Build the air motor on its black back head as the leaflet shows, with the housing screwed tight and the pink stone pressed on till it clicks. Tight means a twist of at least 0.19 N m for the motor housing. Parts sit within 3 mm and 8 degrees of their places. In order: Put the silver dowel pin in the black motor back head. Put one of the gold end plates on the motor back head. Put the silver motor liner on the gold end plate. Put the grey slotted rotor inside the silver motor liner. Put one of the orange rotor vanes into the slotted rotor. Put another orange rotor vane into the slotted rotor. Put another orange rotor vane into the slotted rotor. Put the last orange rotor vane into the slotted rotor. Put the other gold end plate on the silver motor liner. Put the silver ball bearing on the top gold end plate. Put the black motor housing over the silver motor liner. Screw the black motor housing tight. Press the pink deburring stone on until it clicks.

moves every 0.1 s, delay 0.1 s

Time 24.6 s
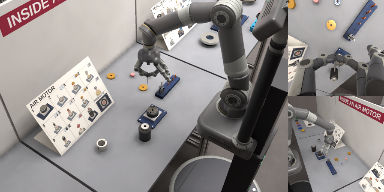C545 R509782567500600496600500501000t500488657i530601673m500508659r470611668e581663524

R500499498500482500500
R501499497500482500500
R500500496500482500500
R500500495500482500500
R500500496500482500500
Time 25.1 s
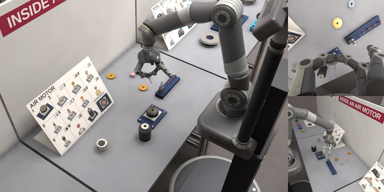C545 R509782565501600497593500536000t500488657i530601673m500508659r470611668e581663524

R500500496500482500500
R501500495500481500500
R501500494500481500500
R500500494500482500500
R500500494500482500500
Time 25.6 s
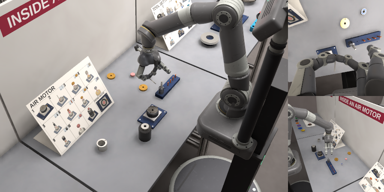C545 R509782562502600498574500567000t500488657i530601673m500508659r470611668e582663523

R500500493500482500500
R501500493500482500500
R501500493500482500500
R500500493500482500500
R500500493500482501500
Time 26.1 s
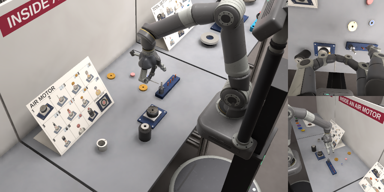C545 R509782558503600499546500589000t500488657i530601673m500508659r470611668e584662522

R501500493501482502500
R501499492501482503500
R501499492501482504500
R502500492501483505500
R501500492500483506500
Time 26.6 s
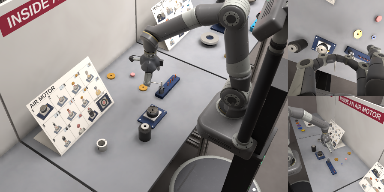C545 R509782554496600501513500599000t500488657i530601673m500508659r470611668e589661520

R502500492500483507500
R502500492500484508500
R502499492499484509500
R501499492498484510500
R502500493498485510500
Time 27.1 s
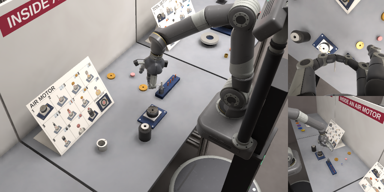C545 R510782549481598496481500598000t500488657i530601673m500508659r470611668e597659516

R502501493497486511500
R502501492496486511500
R502500492495486512500
R502500492494487512500
R502501492493488512500
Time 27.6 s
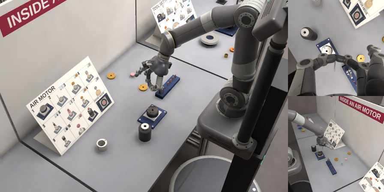C545 R510782544463591482455500589000t500488657i530601673m500507659r470611668e601659514

R502501493492488513500
R501501493491489513500
R501501492490490513500
R501502492490492513500
R502502492489493514500
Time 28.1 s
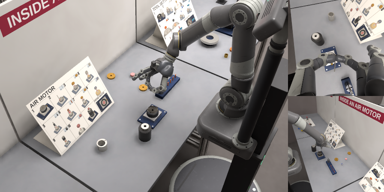C545 R511783540448576460439500579000t500489657i530601673m500507659r470611668e596660520

R502502492488494514500
R501503493488496514500
R501505492487498514500
R502506491487499514500
R502508492487499514500
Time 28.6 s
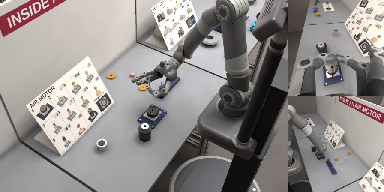C545 R511784535436552443434500575000t500489657i530601673m500507659r470611668e587663531

R501510492487500514500
R501512492487500514500e478530555
R502513493487500514500e480537559
R502515494487500514500e482544558
R501519495489500511500e486547554
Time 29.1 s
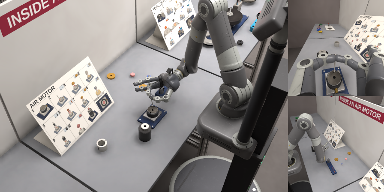C545 R512790531426515434434499575000t500489657i530601673m500507659r470611668e573682564

R500519497491500509500e491544546
R501512499
hold
R500500499500500500500
R500500499
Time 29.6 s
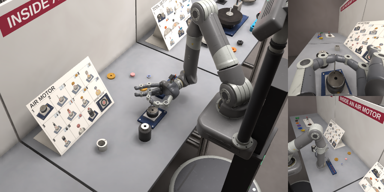C545 R511795530425503434434500575000t500489657i530601673m500506659r470611668e570694576

hold
hold
R500501500
R500503501499500501500
R500503501499500502500
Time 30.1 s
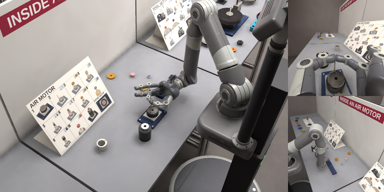C545 R511796530425502434434500575000t500489657i530601673m500506659r470611668e570695577

R500503500
R500503500
R500504500
R500505500
R500505500
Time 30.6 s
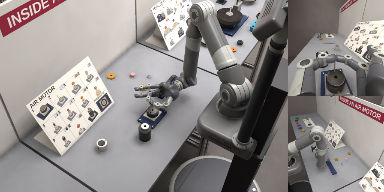C545 R511798530425501434434499575000t500489657i530601673m500506659r470611668e570698580

hold
hold
hold
R500502500
R500504500
R500505500
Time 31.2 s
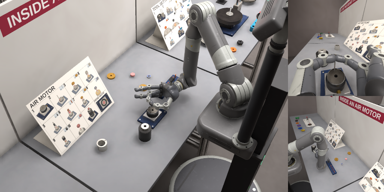C545 R512799530425501434434499575000t500489657i530601673m500507659r470611668e569699580

R500505500
R500504500
hold
hold
hold
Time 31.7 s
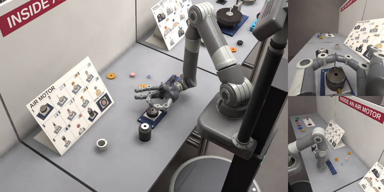C545 R512800530425501434434499575000t500488657i530601673m500508659r470611668e569701581

Rt500501499m500498499
R500500500t500501500m500499500
Rt500498500m500502500
Rt500497500m500503500
Rt500494500i500504498m500507500r500502498
Rt500491500i500514492m500511500r500508494
Ri500516490r500506495
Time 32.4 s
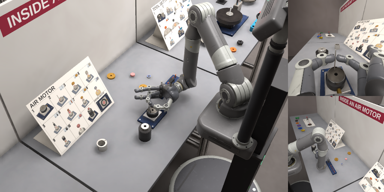C545 R511800530425501434434499575008t500483657i530606671m500514660r470611668e569701581

Ri500514490
Rt500497500i500510492r500507494
Ri500509492r500508493
Rt500499501r500507494
hold
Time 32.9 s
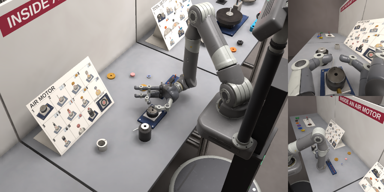C545 R511800530425501434434499575019t500478657i530621660m500520660r470623659e569701581

Ri500504496
R500499500r500501499
R500496500i500504496
R500490500i500505496
R500486500
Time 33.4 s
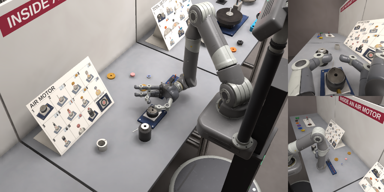C545 R511798530425501434434500575020t500477658i530622659m500520660r470624657e570699580

R500484500i500503497
R500486500501500499500
R500489500503500496500
R500492499506500492500
R499493499510500489500
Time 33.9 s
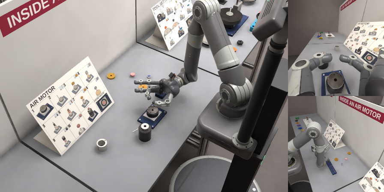C545 R511792530425510434434500575020t500477658i530625656m500520660r470624657e572687569

R499492499512499488500
R500492500512500487500
R500492500512500487500
R499492499512500487500
R499493499512500486500
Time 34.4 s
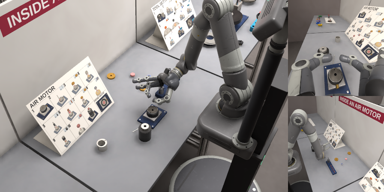C545 R511788530432541440434500575020t500477658i530625656m500520660r470625657e580668542

R500493499512500486500
R499493499512500487500
R499494499512500487500
R499495499512500487500
R499495499512500487500
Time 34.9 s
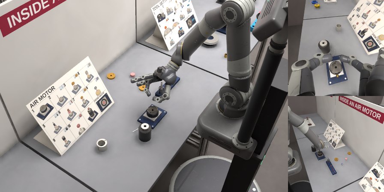C545 R511786530446569452434500575020t500477658i530625656m500520660r470625657e594660522

R498496499513500487500
R498496499513500486500
R498497499512500486500
R499498499512500487500
R499499499512500487500
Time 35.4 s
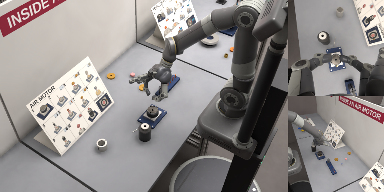C545 R511784530466589470434500575020t500477658i530625656m500520660r470625657e600659514

R498500498512500486500
R498501498512500486500
R498502498512500486500
R499503498511500487500
R499504499510500489500
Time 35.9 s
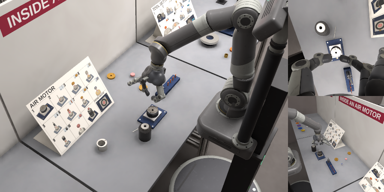C545 R511785530490599491434500575020t500477658i530625656m500520660r470625657e595659514

R499504499508500491500
R500502499505500494500
R500501500503500497500
R500500500
R501500499500500499500
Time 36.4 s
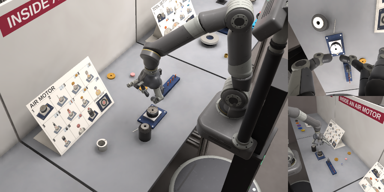C545 R510786530499600500434499575020t500477658i530625656m500520660r470625657e590660515

hold
hold
R499499499500503500500t500501500i500499501m500499500
R497498497500507499500t500503499i500495504m500496499r500496504
R491502491501511499500t500501500i500499501m500499500r500500501
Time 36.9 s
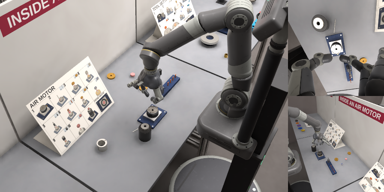C545 R510786529501600500438500578018t500478658i530624658m500519660r470624657e590660515

R483509485501514499500t500503499i500497503m500497499r500497503
R476517478501516498500t500501500i500502498m500499500r500501499
R472523474501517498500t500502499i500497502m500497499r500499501
R471528473501517499500t500500499i500502498m500500501r500502498
R473529475501517499500t500501500m500501501
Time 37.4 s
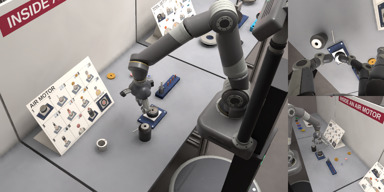C545 R497796517505600502464500593013t500480657i530622659m500516659r470622659e571665517

R480526481500516499500t500500501
R487522487500514499500t500500501r500503497
R494520494500509500500
R498521498500504501500r500504496
R500523500
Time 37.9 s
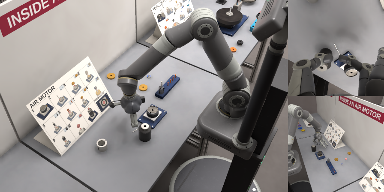C545 R490809511508600501485500599014t500480658i530624657m500517660r470622660e557672516

R500523500
R500519500
R500513500
R501507500
hold
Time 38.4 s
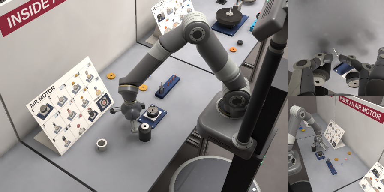C545 R490818511507600501485500599014t500480658i530624657m500517660r470622660e552676516

hold
hold
R499504499
R498509497500499500500
R499512497
R500512498
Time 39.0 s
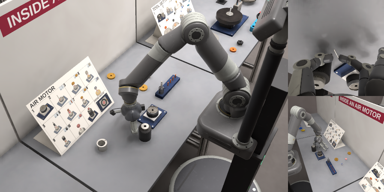C545 R490821510507600501484500599014t500480658i530624657m500517660r470622660e549678516

R500510499
R500508500
hold
hold
hold
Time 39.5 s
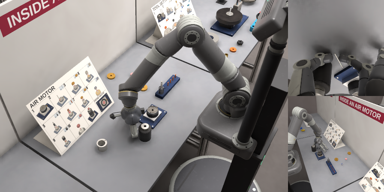C545 R490825509507600501484500599014t500480658i530624657m500517660r470622660e547679516

R500500500
R500501500
R500504500
R500506500
R500505500
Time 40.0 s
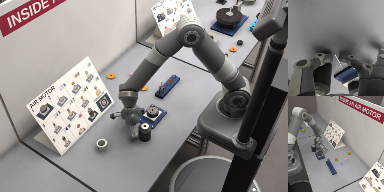C545 R490826509507600501484500599014t500480658i530624657m500517660r470622660e546680516

hold
hold
Rt500505500m500495500r500503497
hold
hold
Rt500503500m500496500
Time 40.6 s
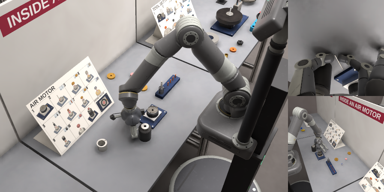C545 R490827509507600501484500599005t500485657i530624657m500513659r470621660e546680516

Rt500503501m500496501
Rm500496501
Rt500503500m500496500
Rt500504500m500497500
Rt500499500m500499500
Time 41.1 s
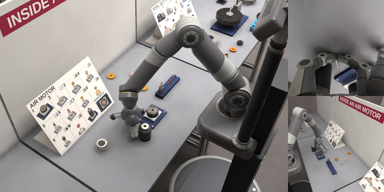C545 R490826509507600501484500599000t500488658i530624657m500508660r470621660e546680516

Rt500501499i500497503m500496498r500502498
Rt500502498i500493506m500495497r500497502
Rr500495504
Ri500493506m500496498r500495504
Rt500502499i500492506r500496503
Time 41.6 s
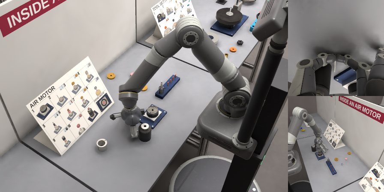C545 R490826510507600502484499599000t500488657i530621660m500507659r470616664e546680516

Rr500496503
Ri500492506r500496503
hold
R501501498i500492506r500497502
R501499498
R501496498
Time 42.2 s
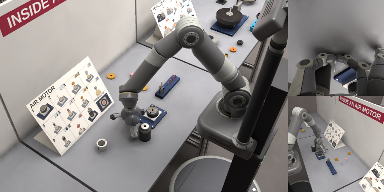C545 R490826510506600503484498599000t500488657i530618663m500507659r470613667e547680515

R500493499i500492506
R500491500i500492505
R500488502i500493504
R500483503
R499477504i500495503
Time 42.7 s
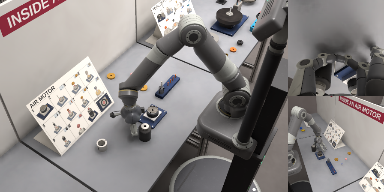C545 R490822510507600502484500599000t500488657i530607670m500507659r470607671e549678516

R499476504i500494503
R500482503
R500490502
hold
hold
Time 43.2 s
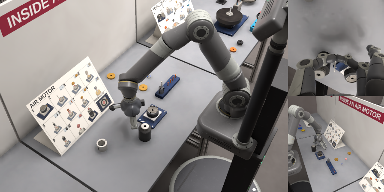C545 R490812511507600501484500599000t500488657i530600674m500507659r470607671e555673516

R500500500
hold
R500489500
R500469500
R502458501500497501500
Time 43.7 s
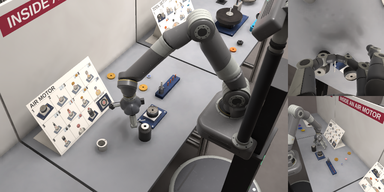C545 R489806511507600501484500599000t500488657i530600674m500507659r470607671e559671516

R505459503499492503500
R507468505498489506500
R508479507498488509500
R509488507496488510500
R508492506495489511500
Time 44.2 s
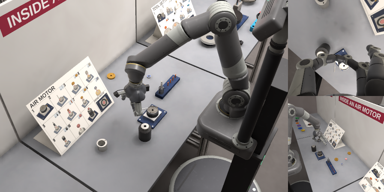C545 R493790514493600497465500594000t500488657i530600674m500507659r470607671e578663516

R508495507494489512500
R509497507493490513500
R508498507493491513500
R508500507493491512500
R508501507493492511500
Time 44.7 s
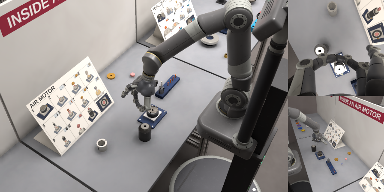C545 R497789517472594482447500585000t500488657i530600674m500507659r470607671e591660516

R508501507492493511500
R507500507492493512500
R507501507491494512500
R507501508490494512500
R507501508490495512500
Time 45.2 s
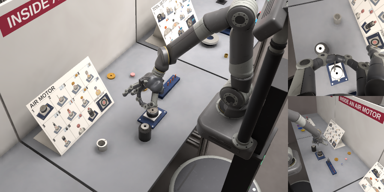C545 R501789520455582464437500578000t500488657i530600674m500507659r470607671e593660518

R508501507489496513500
R508502507488496513500
R508502508488497513500
R508502508488499513500
R509502507488500514500
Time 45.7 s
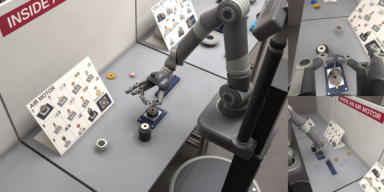C545 R505789524440559446433500574000t500488657i530600674m500507659r470607671e586663531

R508502507488500514500
R508503506487500513500
R508504506487499513500
R508504506488499513500
R507506505488499513500
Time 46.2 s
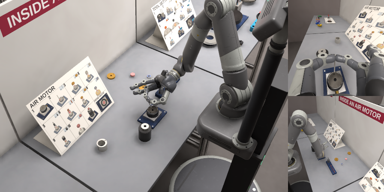C545 R509790528428529436433500575000t500488657i530600674m500507659r470607671e579674556

R507508504487499513500
R506511505488500513500
R505514504489500512500
R503511501493500507500
R501504500497500503500
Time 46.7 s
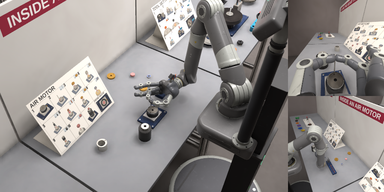C545 R511795530425501434434500575000t500488657i530600674m500507659r470607671e578697582

hold
hold
R500503500
R500505500499500500500
R500505501
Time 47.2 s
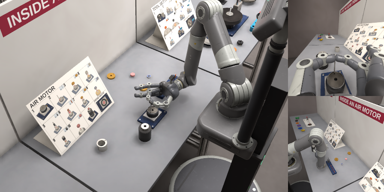C545 R511796530425499434434500575000t500488657i530600674m500507659r470607671e578699584

R501504501500500501500
R501503500500500501500
R500501500
hold
hold
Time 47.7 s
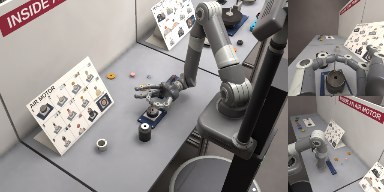C545 R511797530425498434434500575000t500488657i530600674m500507659r470607671e578701585

R500502500
R500504500
R500504500
R500503500
hold
